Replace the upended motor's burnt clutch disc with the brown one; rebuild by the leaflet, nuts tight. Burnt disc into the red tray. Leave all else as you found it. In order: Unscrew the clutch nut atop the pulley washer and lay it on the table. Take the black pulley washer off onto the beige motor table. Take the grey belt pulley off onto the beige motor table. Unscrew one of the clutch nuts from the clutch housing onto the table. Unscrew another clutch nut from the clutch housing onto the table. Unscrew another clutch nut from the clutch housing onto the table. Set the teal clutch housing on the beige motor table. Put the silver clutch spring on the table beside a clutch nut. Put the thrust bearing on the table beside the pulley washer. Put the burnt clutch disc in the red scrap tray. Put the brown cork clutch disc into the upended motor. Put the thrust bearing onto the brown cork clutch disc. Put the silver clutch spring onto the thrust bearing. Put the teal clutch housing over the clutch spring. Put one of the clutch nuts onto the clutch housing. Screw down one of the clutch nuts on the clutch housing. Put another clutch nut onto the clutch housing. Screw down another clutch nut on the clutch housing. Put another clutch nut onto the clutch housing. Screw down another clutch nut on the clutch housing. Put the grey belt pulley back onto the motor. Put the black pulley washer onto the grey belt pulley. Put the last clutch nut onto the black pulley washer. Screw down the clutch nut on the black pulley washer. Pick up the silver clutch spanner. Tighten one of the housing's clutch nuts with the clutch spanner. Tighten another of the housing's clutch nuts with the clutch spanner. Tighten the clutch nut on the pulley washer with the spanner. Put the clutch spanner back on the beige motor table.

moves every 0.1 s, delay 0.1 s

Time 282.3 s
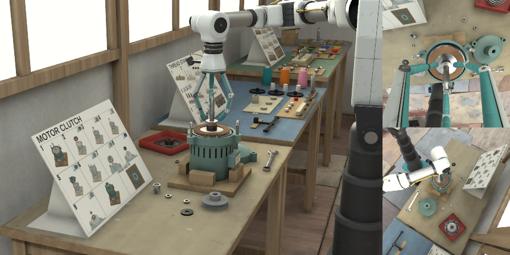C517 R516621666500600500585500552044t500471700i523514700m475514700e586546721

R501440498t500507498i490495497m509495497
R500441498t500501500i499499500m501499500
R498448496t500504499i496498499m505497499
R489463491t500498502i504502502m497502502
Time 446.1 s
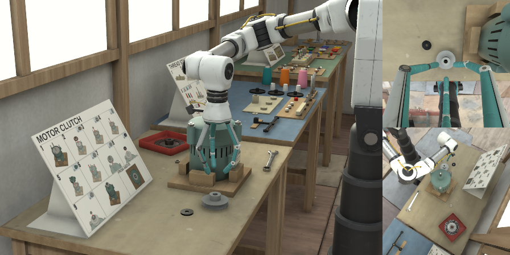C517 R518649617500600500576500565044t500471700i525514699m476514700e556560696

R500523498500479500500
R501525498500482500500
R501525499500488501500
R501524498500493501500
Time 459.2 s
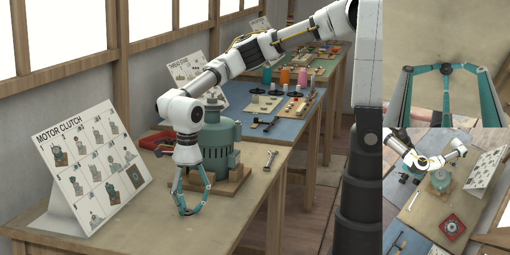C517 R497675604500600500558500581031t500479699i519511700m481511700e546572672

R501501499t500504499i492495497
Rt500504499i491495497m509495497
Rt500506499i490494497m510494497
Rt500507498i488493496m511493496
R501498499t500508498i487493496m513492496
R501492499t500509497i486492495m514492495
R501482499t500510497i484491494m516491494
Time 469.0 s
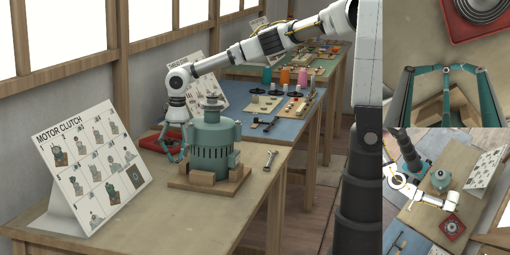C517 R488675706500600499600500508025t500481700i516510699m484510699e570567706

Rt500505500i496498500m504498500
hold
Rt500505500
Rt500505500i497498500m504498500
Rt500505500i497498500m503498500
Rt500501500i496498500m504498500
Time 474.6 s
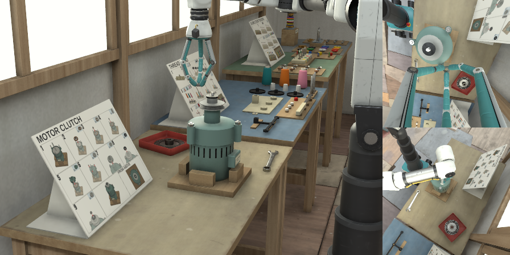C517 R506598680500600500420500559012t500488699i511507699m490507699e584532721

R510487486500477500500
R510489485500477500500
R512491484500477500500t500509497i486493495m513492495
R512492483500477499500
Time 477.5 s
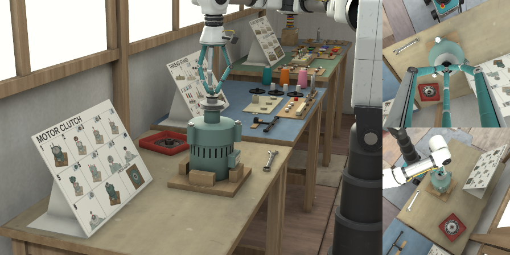C517 R516602666500600500404500470012t500488699i511507699m489507699e585534721

R500499498500531500500
R500499499501548500500
R500499499501559500500
R500499499500562500500e504499502
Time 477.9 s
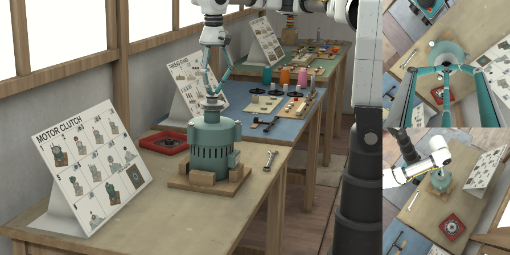C517 R516602666500600500401500511012t500488699i512506699m490507699e585534721

R500499499500563501500
R500499499500563501500
R500500499500564500500i485495494m512492495
R500499499500564500500
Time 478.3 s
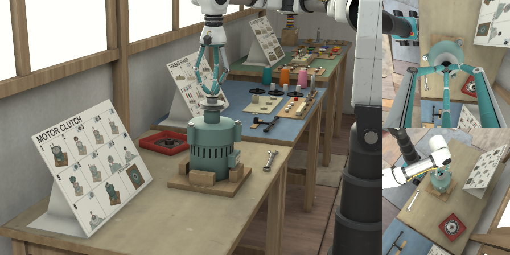C517 R516602666500600500429500571012t500488699i511506699m490507699e585534721

R500499499500564500500e502499501
R500499499501563500500
R501499499500563500500
R501499499500564500500i487494495
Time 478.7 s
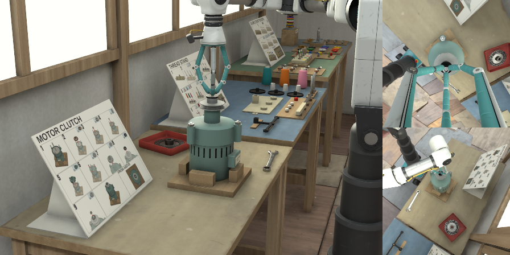C517 R516602666500600500509500600012t500488699i510506698m489506699e585534721

R501499499500564500500
R500499499501564500500e503498502
R500499499501563500500
R500499499500563500500
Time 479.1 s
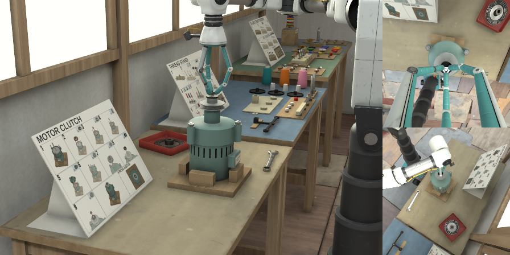C517 R516602666500600500577500564012t500488699i510507698m489506699e585534721

R501499499500563500500
R501499499500564500500
R501499499500564500500
R500499499500564500500e501498500
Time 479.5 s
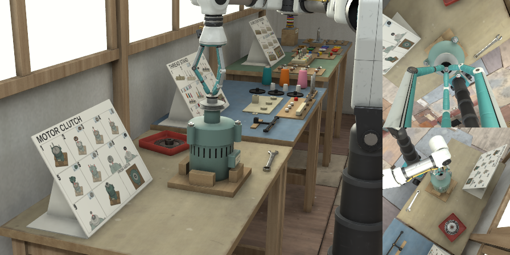C517 R516602666500600499600500491012t500488699i510507699m489506699e585534721

R500499499500564500500
R500499499501563500500
R500500499500563500500i487492495m514491494
R500499499500563500500
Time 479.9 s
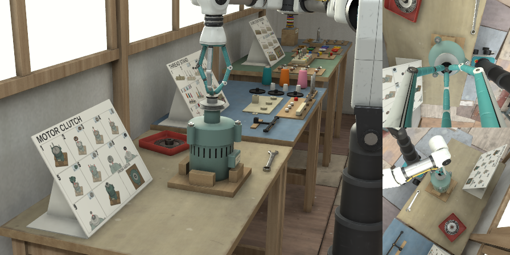C517 R516602666500600500565500424012t500489699i511507699m489507699e585534721

R500499499500564500500e502499501
R500499499500564500500
R500499499500564500500
R500499499500560500500t500508498i485494495m512490495
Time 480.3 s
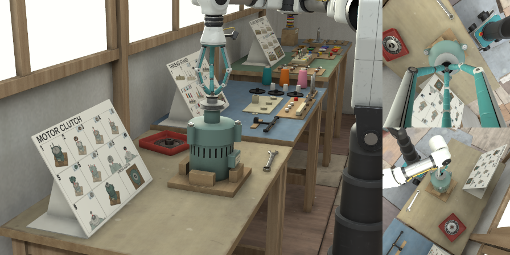C517 R516602666499600500492500400012t500488699i512506699m490507699e585534721

R500499499500542500500
hold
hold
R500500499500501500500t500509497i484494494m511491495
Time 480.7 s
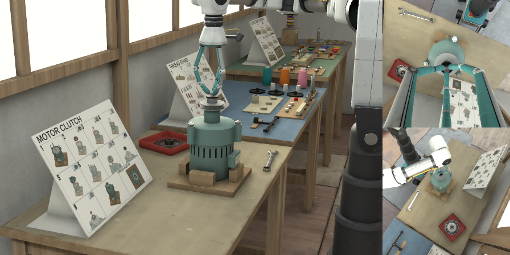C517 R516602666500600500448500414012t500488699i512506699m491507699e585534721

hold
Rt500507498i488496496m508493497
R500499499500498500500t500502499i496499499m503498499
R500499499500494500500t500499500i501500500m500501500
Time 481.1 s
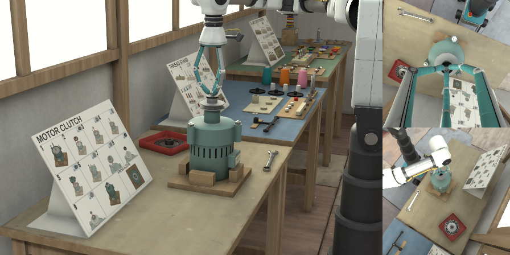C517 R516602666500600500448500415013t500488699i512506699m490507699e585534721

R500500499500485500500t500499500i501501500m499501500
R501500498500474500500t500498500i501501500m498501500
R501500498500459500500t500498500i501501500m498501500e502499501
R501499498500447500500t500494500i504502500m495502500
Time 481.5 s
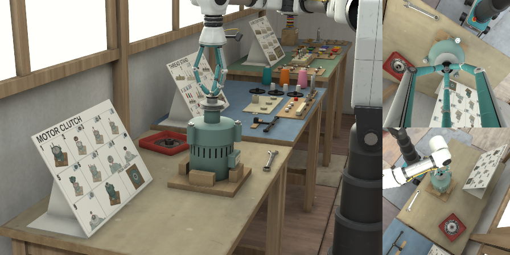C517 R516602666500600500467500406017t500485699i514508700m489508699e585535721

R501499499500440500500
R501499499500437500500i502502500m496501500
R501499499500436500500e504499502
R501499499500436501500i499500500
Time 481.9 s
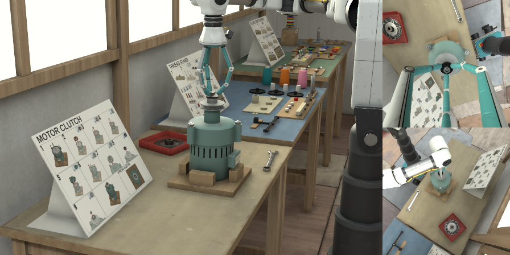C517 R516602666500600499539499408027t500480700i518510700m484510699e585534721

R501499498500437501500
R501500498501437500500
R500500498501436500500
R500499498500436500500
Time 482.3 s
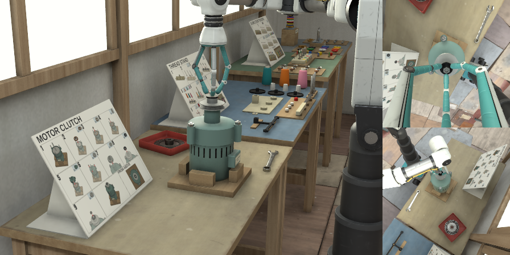C517 R516602666500600500592500461027t500480700i517510700m483510699e585534721

R501499499500436500500e502499501
R501499499500437500500
R501499499500437500500
R501499498500437500500
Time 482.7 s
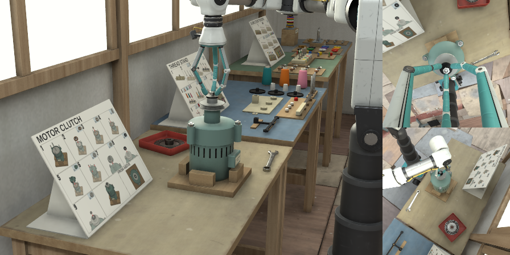C517 R516602666500600500593500538027t500480700i517510700m483510699e585534721

R501499499500436500500
R501499499500436500500e504499502
R500500498500436500500
R500500498500437500500
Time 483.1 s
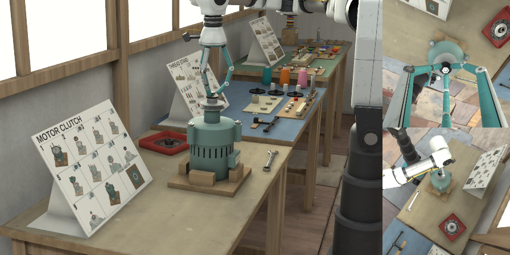C517 R516602666501600500548500588027t500480700i517510700m483510699e585535721

R501500498500437500500
R501499499500437500500
R501499499500436500500
R501499499500436500500e502499501
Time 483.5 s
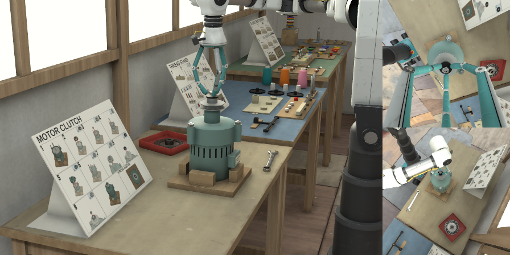C517 R516602666500600500463500593027t500480700i517510700m483510699e585535721

R500499499500436500500
R500499499500436500500
R501499498500437500500
R501499498500440500500
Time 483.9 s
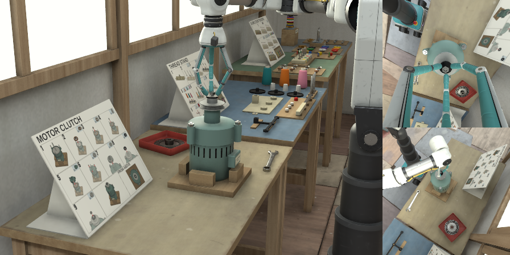C517 R516602666500600500408500539027t500480700i517510700m483510699e585534721

R501499498500458500500
Re502499501
hold
R501499499500499500500
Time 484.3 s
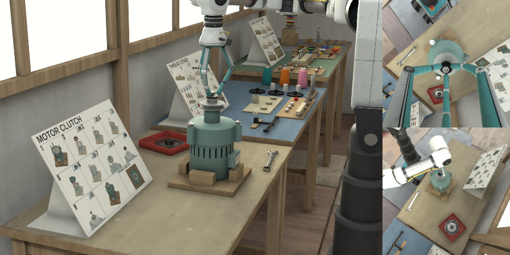C517 R516602666500600500400500494027t500480700i517510700m483510699e585535721

hold
hold
R501499499500502500500t500503500i497499500m501499500
R501499498500506500500t500505500i496498500m503498500
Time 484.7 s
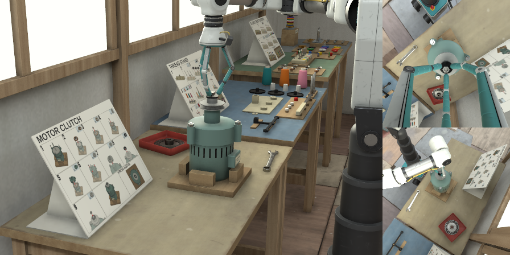C517 R516602666500600500400500494027t500480700i517510700m483510699e585534721

R501500498500515500500t500505500i496497500
R501500498500526500500t500505500i496497500m503498500
R501499499500540500500t500505500i496497500m503498500
R500499499500552500500t500500499i499500500m503498501e501498500
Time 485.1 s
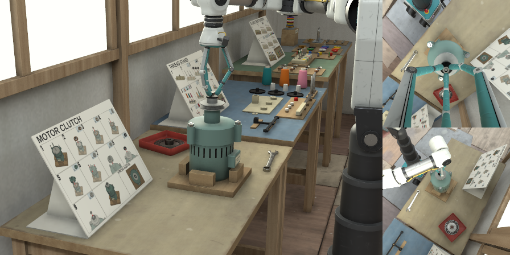C517 R516602666500600500401500516017t500485700i513507700m487507699e585535721

R500499499500560500500t500500499m503498500
R500499498500563500500m504498500
R501500498500564500500t500504499i495498498m503498498
R501500498500564500500t500508498i490495497m508495497
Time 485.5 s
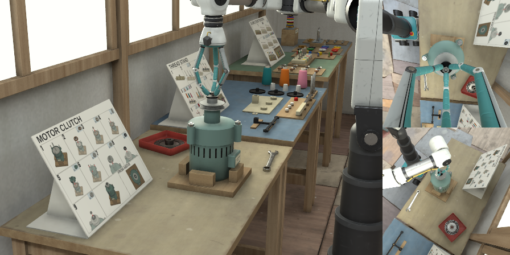C517 R516602666500600500436500577016t500484699i513507700m488507700e585534721

R501500498500564500500t500512496i486492494m513492494
R500499499500564500500i486491494m514491494e501499500
R500499499500564500500m515491494
R500499499500563500500
